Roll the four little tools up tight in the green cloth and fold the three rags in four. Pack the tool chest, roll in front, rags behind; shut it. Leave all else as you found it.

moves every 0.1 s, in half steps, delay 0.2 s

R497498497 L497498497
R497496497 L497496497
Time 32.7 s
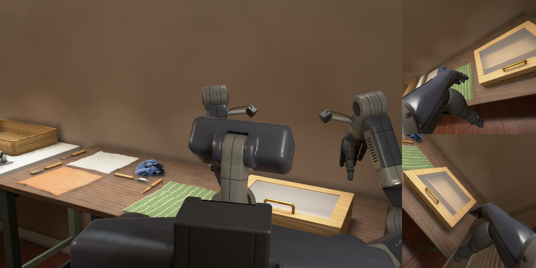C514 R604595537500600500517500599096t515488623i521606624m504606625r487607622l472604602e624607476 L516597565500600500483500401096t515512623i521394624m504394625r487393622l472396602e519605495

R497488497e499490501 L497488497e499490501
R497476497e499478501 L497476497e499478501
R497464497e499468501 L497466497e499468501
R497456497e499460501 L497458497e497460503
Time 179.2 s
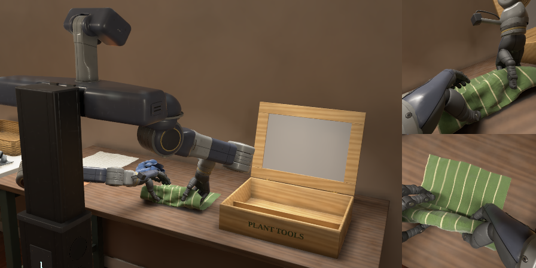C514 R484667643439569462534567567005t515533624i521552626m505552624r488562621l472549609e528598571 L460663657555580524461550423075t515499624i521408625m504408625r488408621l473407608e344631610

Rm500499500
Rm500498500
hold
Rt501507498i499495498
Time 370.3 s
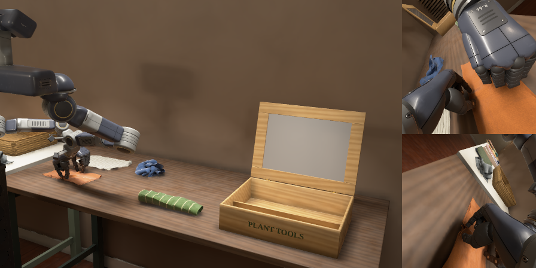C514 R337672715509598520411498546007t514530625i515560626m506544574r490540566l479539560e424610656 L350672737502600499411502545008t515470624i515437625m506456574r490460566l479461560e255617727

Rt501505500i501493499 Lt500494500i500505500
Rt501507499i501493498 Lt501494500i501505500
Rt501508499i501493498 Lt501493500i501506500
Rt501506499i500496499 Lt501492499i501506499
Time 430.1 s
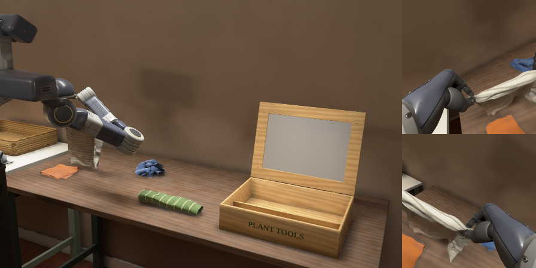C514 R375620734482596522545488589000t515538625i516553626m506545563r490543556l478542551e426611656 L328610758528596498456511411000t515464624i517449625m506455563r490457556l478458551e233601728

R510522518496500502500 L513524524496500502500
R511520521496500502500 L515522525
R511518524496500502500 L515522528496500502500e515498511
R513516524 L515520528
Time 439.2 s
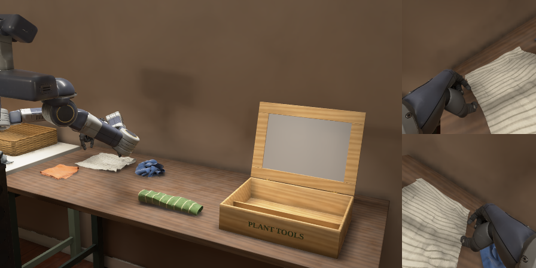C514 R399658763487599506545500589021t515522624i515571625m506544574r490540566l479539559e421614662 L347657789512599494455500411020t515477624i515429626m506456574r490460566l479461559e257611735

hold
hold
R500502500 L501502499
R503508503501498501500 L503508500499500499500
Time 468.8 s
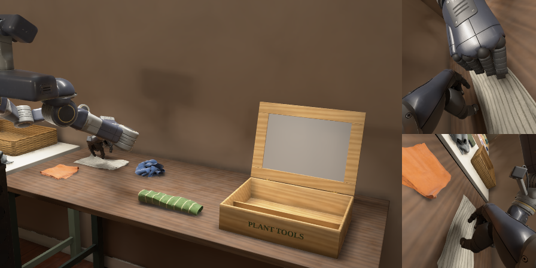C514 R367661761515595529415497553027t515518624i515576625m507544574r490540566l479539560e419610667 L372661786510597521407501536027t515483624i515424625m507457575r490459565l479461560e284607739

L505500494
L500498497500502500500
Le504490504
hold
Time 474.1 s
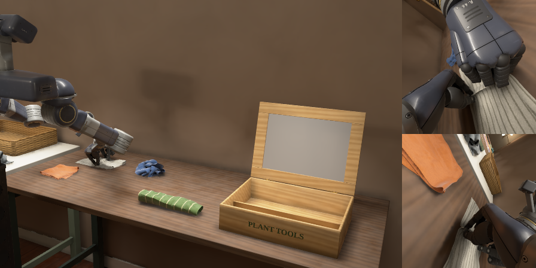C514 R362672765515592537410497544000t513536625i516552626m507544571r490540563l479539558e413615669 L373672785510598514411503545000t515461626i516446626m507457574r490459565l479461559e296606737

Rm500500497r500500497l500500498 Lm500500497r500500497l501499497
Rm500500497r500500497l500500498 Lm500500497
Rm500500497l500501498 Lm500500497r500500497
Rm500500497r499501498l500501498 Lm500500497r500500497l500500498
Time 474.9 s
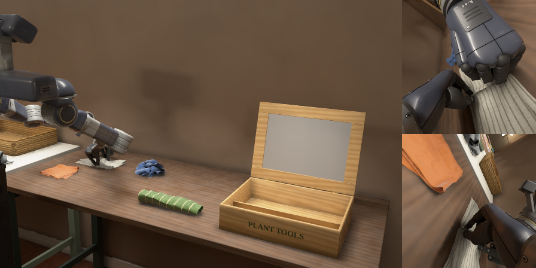C514 R362672765515592537410497544000t513537625i516552626m507544564r490540557l479540552e413615669 L373672785510598514411503545000t514461625i516447626m507456567r490460558l479460553e297606737

Rr500502499l500501499 Lm500499498r499499499
Ll500499500
Lm500499499r499498499
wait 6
R500498497 L497498497
R498494496 L497494497
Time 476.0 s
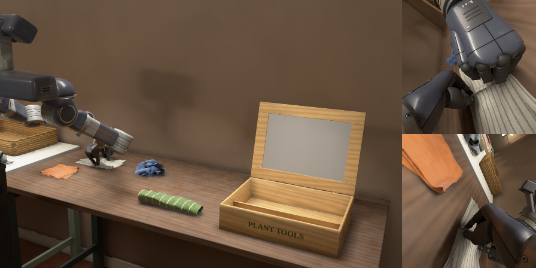C514 R362672765515592537410497544000t513537625i516552626m507545563r490542556l478541551e413615669 L373672785510598514411503545000t514461625i516447626m507455563r490457556l478458551e297606737

R498486496 L496488496
R498480496 L496480493
R498476496 L496476493
R497474494 L497474494
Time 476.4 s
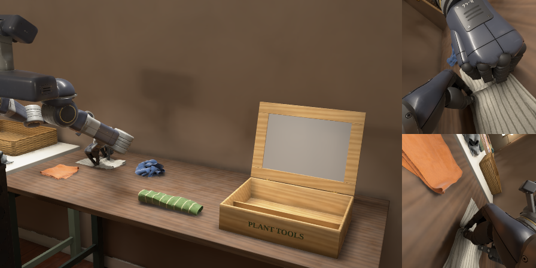C514 R362671765515592536410497544000t513537625i516552626m507545563r490542556l478541551e414615669 L373671785510599514411502545000t515461625i516447626m507455563r490457556l478458551e295606738

R498474496e507484504 L498474496
R498476496 L500474494
R498478496 L497478494
R498482496 L497480494
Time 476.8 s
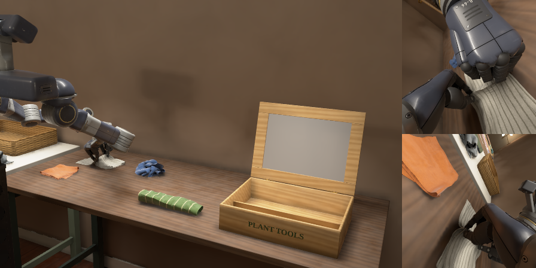C514 R362666765515592536410497544000t513537625i516552626m507545563r490542556l478541551e416613669 L373666784510599514411502545000t515460625i516447626m507455563r490457556l478458551e292605739

R498484496 L498484496
R500488497 L498488496
hold
R499498499
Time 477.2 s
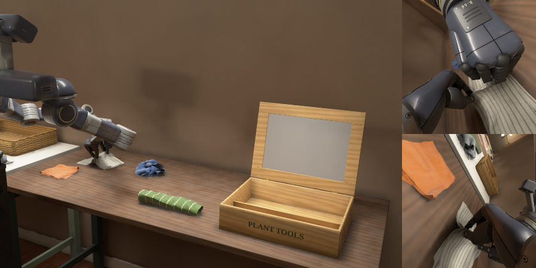C514 R362662764515592536410497544000t513537625i516552626m507545563r490542556l478541551e417611669 L373662784510599514411502545000t515460625i516447626m507455563r490457556l478458551e290605739

hold
hold
R500492494 L500492494
R501484490 L501484490501500501500
R502474486 L500474486
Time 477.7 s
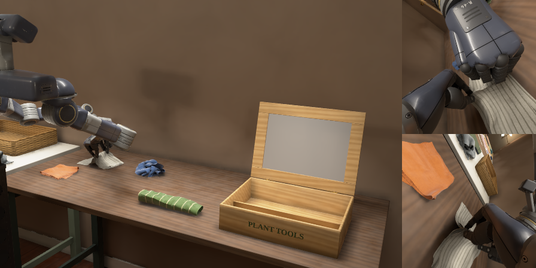C514 R362662764515592536410497544000t513537625i516552626m507545563r490542556l478541551e417611669 L373661784510599514411503545000t515460625i516447626m507455563r490457556l478458551e290605740

R502470483499500499500 L499468483e488488507
R501466482 L501466482501500501500
R501464482500502497500 L501464482
R504462481500502497500 L502462480500500503500
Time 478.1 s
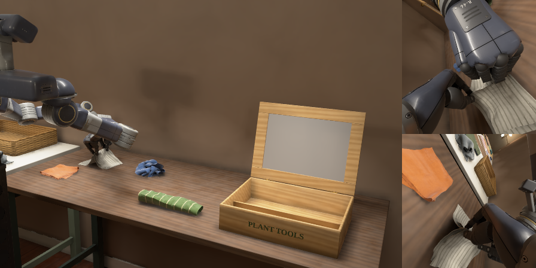C514 R362657762515592536410497544000t513537625i516552626m507545563r490542556l478541551e419609668 L373657782509598515411502545000t515460625i516447626m507455563r490457556l478458551e287603740

R502464480497500497500e514478500 L502462480
R504464479499500499500e516478498 L504462479501500501500
R504464479 L504464479503500500500
R504464479501500499500 L502464477
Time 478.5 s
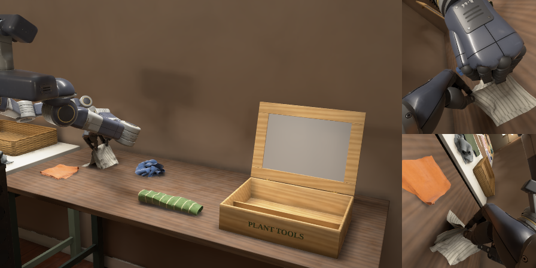C514 R363650759517592536411499545000t513537625i516552626m507545563r490542556l478541551e422605667 L373650778508599515411500545000t515460625i516447626m507455563r490457556l478458551e284601742

R505464477 L502466477501500499500
R505468480 L505468480503500497500
R504472481 L505472483e496486504
R502480486 L502478486
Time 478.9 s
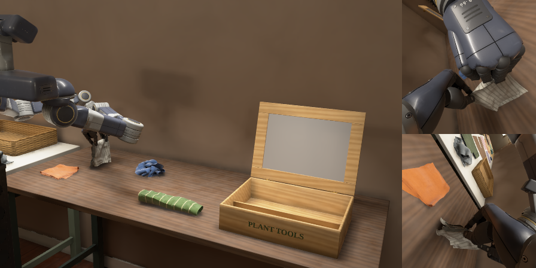C514 R364642754518592536411500545000t513537625i516552626m507545563r490542556l478541551e426602665 L374642774508598517411500545000t515460625i516447626m507455563r490457556l478458551e281600743

R501486490501500499500 L501486490503500500500
R500492494 L501492493
L498496496500500500500
hold
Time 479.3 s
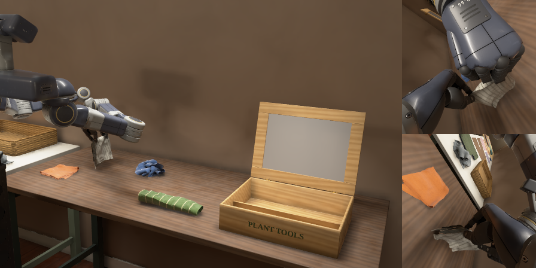C514 R365637751518592536411500545000t513537625i516552626m507545563r490542556l478541551e427601663 L375637771509598518411500545000t515460625i516447626m507455563r490457556l478458551e280598743

hold
hold
hold
hold
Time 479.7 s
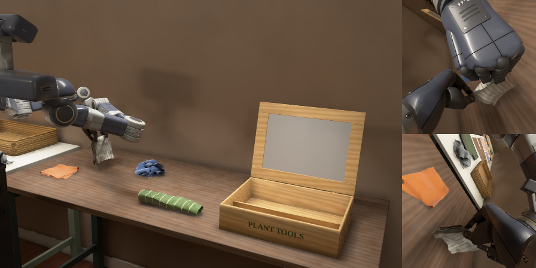C514 R365637751518591536411500545000t513537625i516552626m507545563r490542556l478541551e427600663 L375637771509598518411500545000t515460625i516447626m507455563r490457556l478458551e280597743

R499506499 L499506499
R494512500 L496512499501500499500
R492520500503500500500 L492520500
R487524502 L489524503503500500500
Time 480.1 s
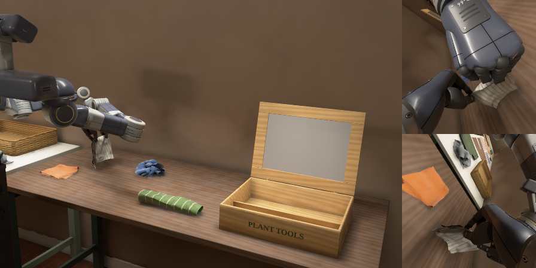C514 R365637751518591536411500545000t513537625i516552626m507545563r490542556l478541551e427601663 L375637771509598518411500545000t515460625i516447626m507455563r490457556l478458551e280598743

R483524503501502496500 L483524506503500497500
R479524508500504494500 L479522508500500494500
R475522509498504493500e482492527 L475520509497502492500
R472520509496504493500e478490532 L472520509495502490500
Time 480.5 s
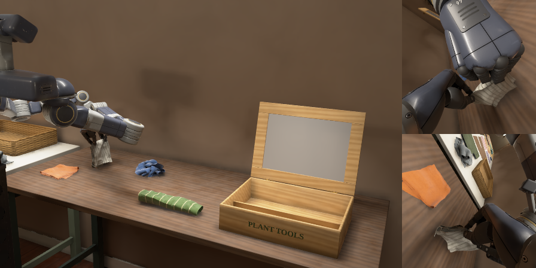C514 R363642752520591537411501545000t513537625i516552626m507545563r490542556l478541551e425603664 L373642772510598520411500545000t515460625i516447626m507455563r490457556l478458551e278601742

R472518512497504492500 L471520511497502492500
R472520512497504492500 L472520512496502493500
R473518511497504492500 L473518511496502493500
R475518509497504494500 L472520509497502492500
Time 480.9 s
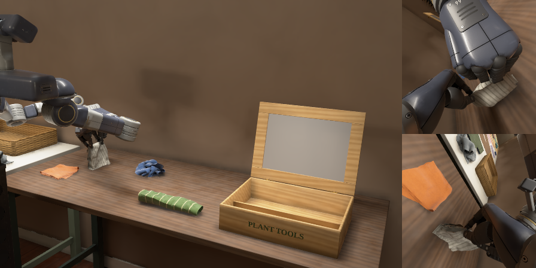C514 R358646754525591534412506548000t513537625i516552626m507545563r490542556l478541551e421602671 L368646774516597517411506546000t515460625i516447626m507455563r490457556l478458551e273606740

R475520509497504494500 L472520509497502492500
R472522509498502493500 L473520511496502493500
R473520511498502493500 L473520511497502494500
R475520509497504494500 L475520509497502494500e493506496
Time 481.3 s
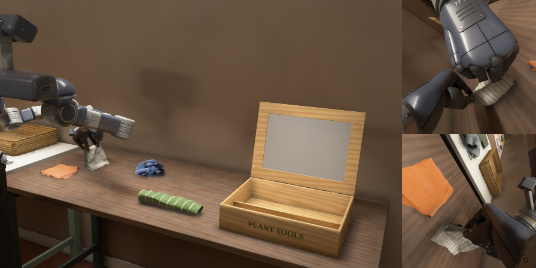C514 R352652758531590531414513550000t513537625i516552626m507545563r490542556l478541551e415602677 L362652777523596514413514547000t515460625i516447626m507455563r490457556l478458551e269611738

R475520509497504494500 L475520509498502493500e493506496
R475520509497504492500 L475520509497502492500
R475520509497504492500 L475520509496502493500
R473520511498502493500 L475522509497502494500
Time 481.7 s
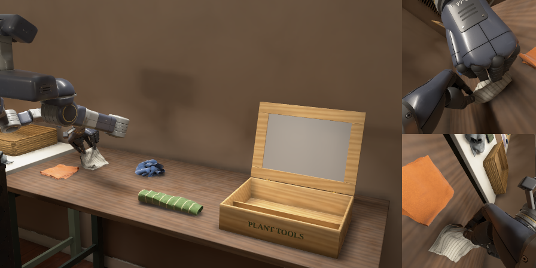C514 R346657760536589528416518552000t513537625i516552626m507545563r490542556l478541551e407602682 L356656780527596511414519548000t515461625i516447626m507455563r490457556l478458551e267613736

R475520509497502494500 L475522509498502493500
R475520509497504494500 L475520509496502493500
R475520509498504493500e457494520 L475520509496502493500
R475520509498504493500e455494518 L475520509498502493500
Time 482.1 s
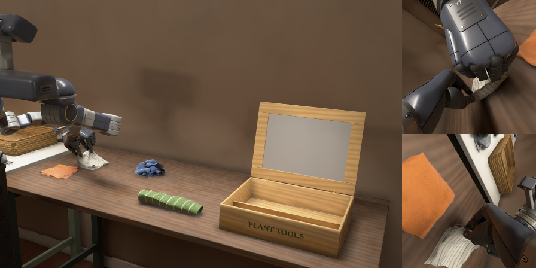C514 R341661763541588525418523553000t513537625i516552626m507545563r490542556l478541551e399602687 L352661782532594508416524549000t515461625i516447626m507455563r490457556l478458551e267615735

R476520511497504494500e455498516 L475520509498502493500
R475520509497502494500 L476520508496502493500
R478518509498502496500 L479518508497500494500
R482516508498502496500 L482514508498500496500
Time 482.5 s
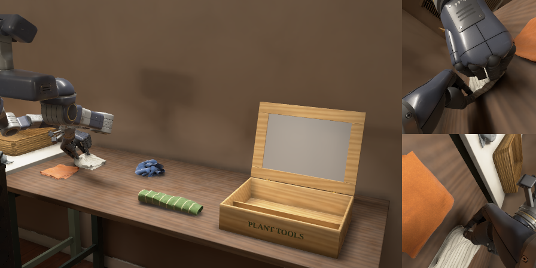C514 R335666766547586521422529555000t513537625i516552626m507545563r490542556l478541551e389601691 L345666785538592505419531549000t515461625i516447626m507455563r490457556l478458551e268616734

R486512503498502496500 L486510503497502497500
R490506502 L490506502
R496502499 L496502499500500500500
R500500497
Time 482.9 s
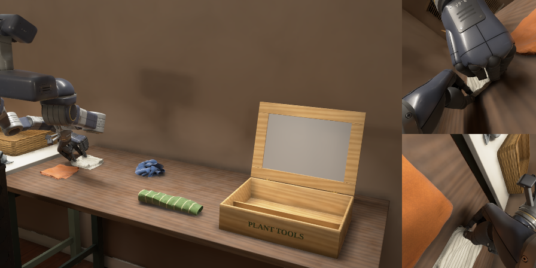C514 R331670768550584518424533556000t513537625i516552626m507545563r490542556l478541551e381601693 L341670788542591502421536549000t515461625i516447626m507455563r490457556l478458551e270615735

hold
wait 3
R503498497
L500498497501500499500
hold
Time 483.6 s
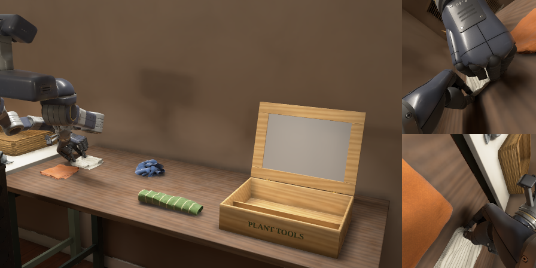C514 R330670768550584518424533556000t513537625i516552626m507545563r490542556l478541551e380602693 L341670788542591502421536549000t515461625i516447626m507455563r490457556l478458551e271615735

hold
hold
R499496499t504518493i503483493l500500501 L498496496t502483493i503518493m500500501r500500501
R496494499t503506497i501497498m500499505r500498502l500500503 L497494497t501496497i501504497m500501505l501501503
R496494499t502492499i498515501m500498508r500498505l501498507 L494494497t500510499i498487500m500501509r500502505l501503505
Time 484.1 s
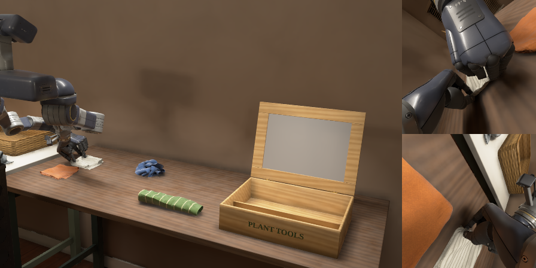C514 R331670768550584518424533556000t513537625i516552626m507545563r490542556l478541551e380602693 L341670788543590502421536549000t515461625i516447626m507455563r490457556l478458551e271615735

R496494499t501487500i496520501m500500507r500498509l501498504 L493492499t498515500i496483500m500499508r500503508l500502504
R496492499t501486500i498518499m500500506l500499503 L494492500t499517500i496483499m500500506
R494492500t500492500i499507499m500499503l500500502 L496492499t499509500i498492499m500500502r500501505l500500502
R496494502t500498500i500501499m499499503 L496494499t500503500m500500501
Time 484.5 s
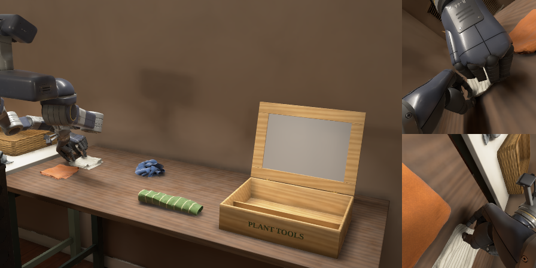C514 R330669769550584518424533556013t515528624i515567627m507544571r490540563l479540556e379601693 L339669788543590502421536549011t515471624i516434626m507455571r490460562l478461556e270615735

R497494500 L496494499m500500501l501500502
Rl500500501 Ll501500502
R500498497 Li500501500
hold
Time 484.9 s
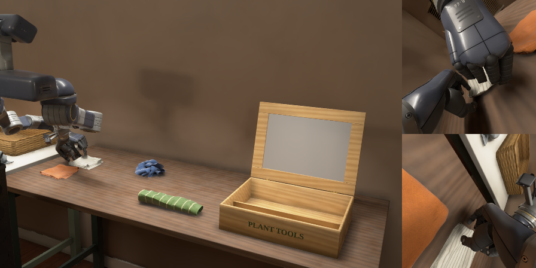C514 R329668769550584518424533556019t515524624i515571625m506543574r490540566l478540558e378601694 L338668789543590502421536549019t515477624i515430625m507456573r490460566l478461558e270614736

Ll500500501
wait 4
L501498496
hold
hold
R503484494501500501500t500496500i500504500 L500484494500500503500t500504500i500496500
R504468490503498506500 L498470493502498507500
R509452487503494511500i500503500 L497458494505498510500
R515444484503494514500e552486494 L496452493506496511500e466488501
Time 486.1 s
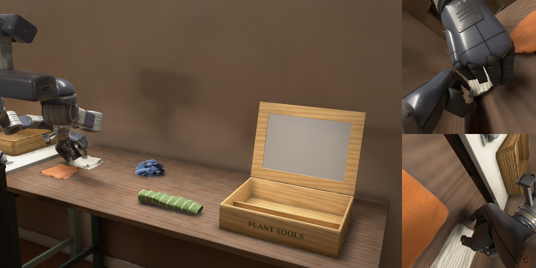C514 R329667769550585519424533556019t515523624i515571625m506543574r490540566l478540559e379600694 L338667789542591502421536549019t515477624i515429625m507456574r490460566l478461559e269614736

R524446484502502516500 L498450493506494511500
R533456482499508518500 L500456492502490510500
R545468482495514520500 L504468493499484507500
R555478480492518520500 L507478493496478504500
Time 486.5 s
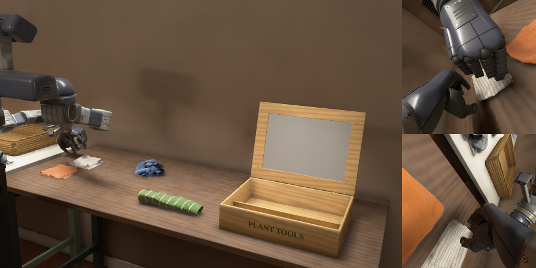C514 R331657767541588522420524555024t515520624i515574625m506543574r490540566l478540559e390598692 L337658788534594507417527548024t514481624i515426625m507456574r490460566l478461559e261613735

R559482481492520520500 L510484493494476503500
R559482481492520520500e554506469 L510486493494476503500
R557482480492520520500 L511486491494476503500
R559482478494520519500 L510486493494476503500
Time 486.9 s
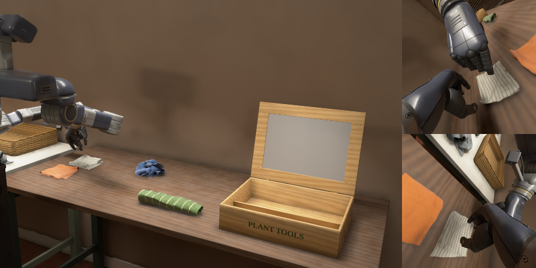C514 R342652763529595514424514564024t515520624i515574625m506543574r490540566l478540559e403601686 L338653787529595509409525534024t514481624i515426625m507456574r490460566l478461559e256614733

R559482478492522520500 L510488493496476504500e486500495
R560482480492522520500 L511488494496476504500e487498496
R559482481492520520500 L512486493496476502500e490498496
R559484481494520519500 L512486493496476502500
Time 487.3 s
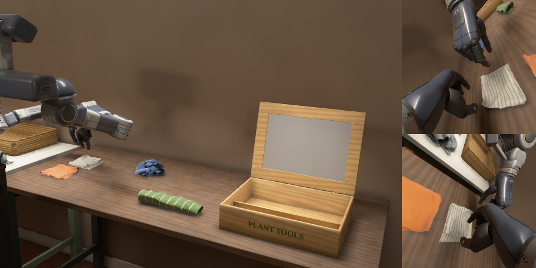C514 R352648759518598506432508573024t515520624i515574625m506543574r490540566l478540559e413603677 L340651787525596510404523518024t514481624i515426625m507456574r490460566l478461559e253615731

R559484481494520519500 L510488493494476503500
R559484481494520519500 L510488493494476503500
R557486483496522516500 L510488493494476503500
R556488487498524511500e523506467 L511488494494474503500
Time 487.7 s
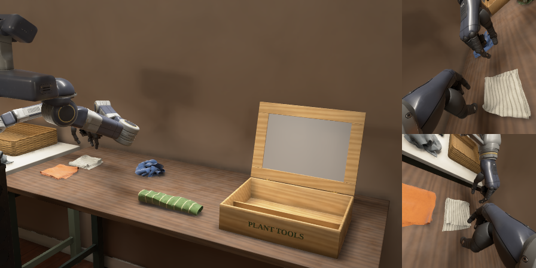C514 R364645754503600500444502583024t515520624i515574625m506543574r490540566l478540559e421606668 L342648786521597511402521500024t514481624i515426625m507456574r490460566l478461559e251615730

R555492491500526503500e522500471 L511486494496474504500
R555494494504528498500e518500473 L510486493496476504500
R554494495506528497500 L510486493494476503500
R552494497504528496500 L510488493494476503500
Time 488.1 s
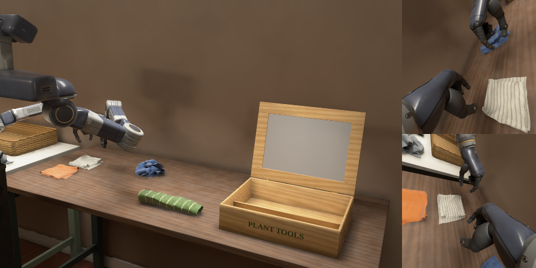C514 R378642751493600498461499592024t515520624i515574625m506543574r490540566l478540559e426608660 L345646784516598510404518478024t514481624i515426625m507456574r490460566l478461559e250614731

R552496497504528496500 L511488494494476503500
R554496498506530497500 L511488494494476503500e507486512
R554496498506530497500 L510488493494476503500
R552494497504528496500 L508486494494476503500
